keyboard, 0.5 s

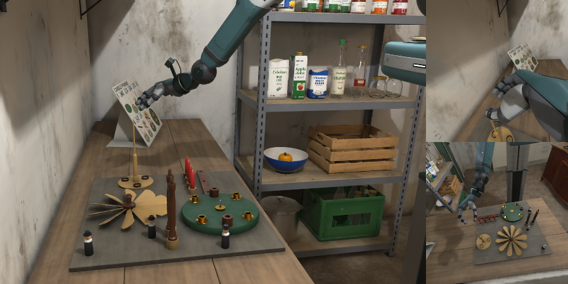R -222 244 1193, -75 62 -24, -30 0 95, 33, tips 15 23 124, 24 71 125, 6 71 125. Camera 521, 1 29 96, 100 -2 0

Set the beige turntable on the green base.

> f49
